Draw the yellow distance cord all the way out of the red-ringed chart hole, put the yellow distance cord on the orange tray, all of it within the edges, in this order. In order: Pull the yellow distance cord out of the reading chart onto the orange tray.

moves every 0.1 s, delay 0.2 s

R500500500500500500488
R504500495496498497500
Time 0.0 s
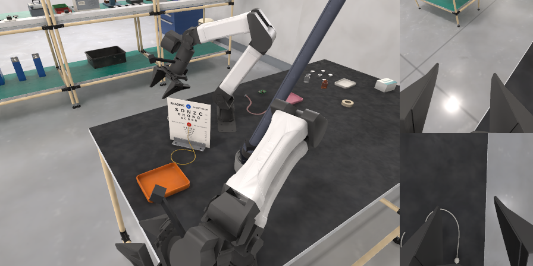C535 R461618497449586494434466567075 L469620339413544523540533586075

R511501487491494492480
R523503473482489485500
R536507457472483477487
R549511444465478471500
R559513436460476468488
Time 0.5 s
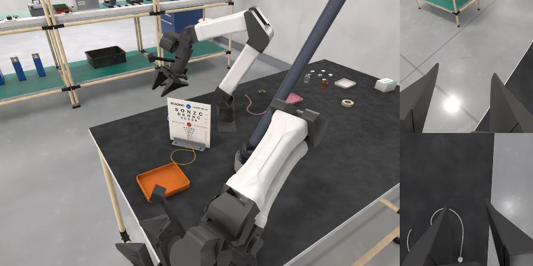C535 R463618494458589483429479567038 L469620339413544523540533586075

R563512433457475467500
R563510433456475467500
R557507439458477470500
R547504448462480474500
R536501459469485481500
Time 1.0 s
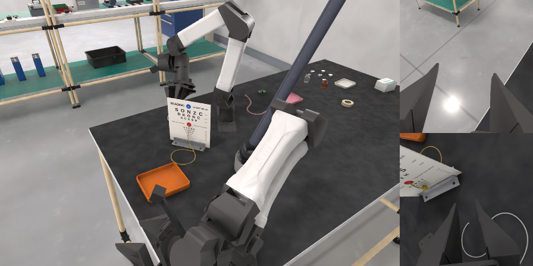C535 R483627473507578437417540540026 L469620339413544523540533586075

R526501467477490488500
R517499477
R508498486491498499500
hold
hold
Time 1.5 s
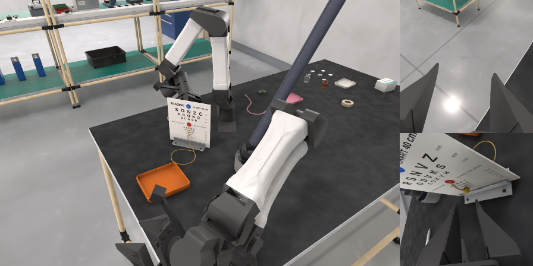C535 R494629461531555422424563514026 L469620339413544523540533586075

R497500497
R500505493500500503500
R504510487501500504500
R506515483502501505500
R504518481503502506500
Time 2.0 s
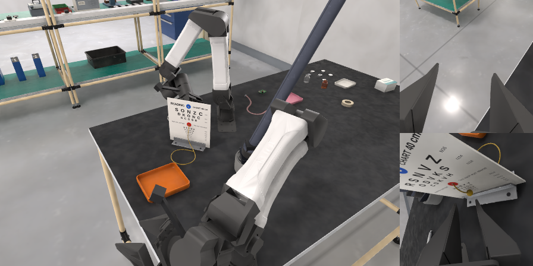C535 R496630458532554422423562512026 L469620339413544523540533586075

R500518483
R497516485502503506500
R494512489
R494509491501503504500
hold
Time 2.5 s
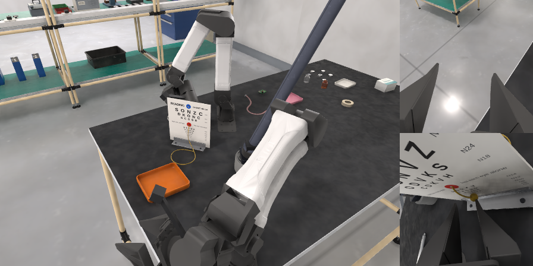C535 R500635453530558424420559513026 L469620339413544523540533586075

hold
hold
hold
hold
hold
